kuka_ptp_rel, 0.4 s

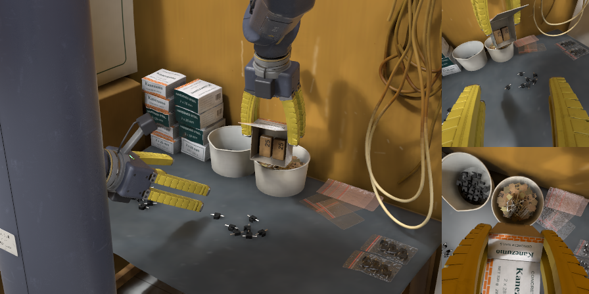R joints 33 -6 -57 32 41 -62 46, 559 -3 142, 13 2 -99, 18 -98 0, 72. L joints -8 11 -51 61 -101 -34 137, 339 44 127, 83 -31 -47, -35 -94 0, 95. Camera -525 -638 808, 72 50 -48, 57 -82 0

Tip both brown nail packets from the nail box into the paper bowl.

R: PTP_REL {A1 0.25, A2 -0.12, A3 -0.47, A4 -0.61, A5 -1.21, A6 2.26, A7 -0.22}
R: GRIP(70.2)
L: GRIP(95.0)
